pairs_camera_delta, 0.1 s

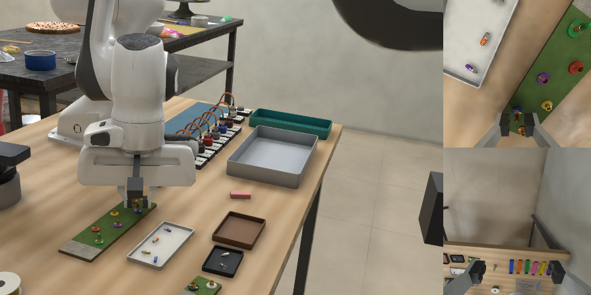R 177 104 320, -7 93 37, -25 34 -90, 80. L -149 95 857, -6 94 33, -99 -2 -13, 18. Camera 444, 7 -93 -37

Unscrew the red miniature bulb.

L: position x=+0 y=+0 z=+0 rotation rx=+0.0 ry=-0.5 rz=-0.2 grip=-7
